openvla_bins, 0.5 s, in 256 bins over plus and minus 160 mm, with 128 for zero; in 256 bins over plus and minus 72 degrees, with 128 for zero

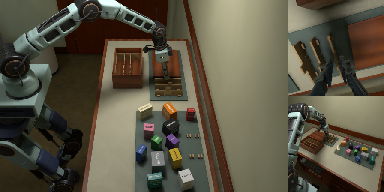R 120 -114 1526, 21 69 69, 0 -71 71, 19. Base. Camera 1077, 1 -71 -71

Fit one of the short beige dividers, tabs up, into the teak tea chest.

128 132 132 128 128 128 0 128 128 128
